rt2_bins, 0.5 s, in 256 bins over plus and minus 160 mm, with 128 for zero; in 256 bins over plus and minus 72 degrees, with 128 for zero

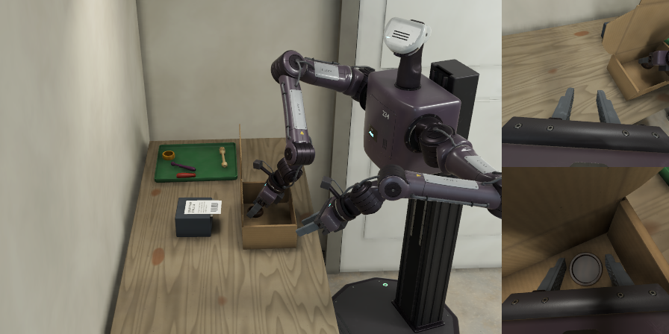R 512 -112 23, 46 -34 -82, -59 -81 0, 63. L 505 284 214, 57 -51 -64, -67 -74 0, 36. Base. Camera 1085 1585 1241, -27 -82 -51, -95 32 -1

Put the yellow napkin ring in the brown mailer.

0 123 126 182 128 128 128 110 128 128 128 128 128 128 172 128 128 128
